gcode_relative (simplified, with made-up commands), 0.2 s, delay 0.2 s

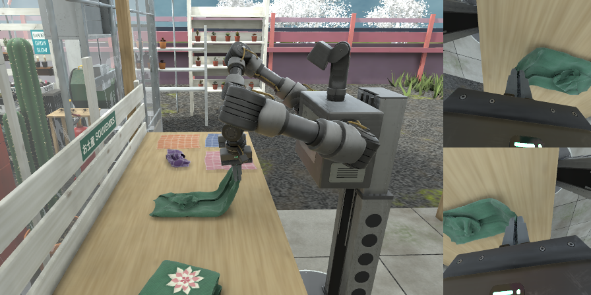R 406 -77 959, -10 17 -98, -99 -2 10, 4. L 400 57 960, -9 -18 -98, 99 3 -10, 3. Base. Camera 480 1123 1486, -2 -93 -36, -100 2 0

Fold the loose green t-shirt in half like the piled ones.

T1 G91 G1 X17.0 Y0.8 Z8.0 A0.1 B0.8 C0.0 S2.6
T2 G91 G1 X17.1 Y0.8 Z8.2 A0.0 B1.0 C-0.2 S2.4
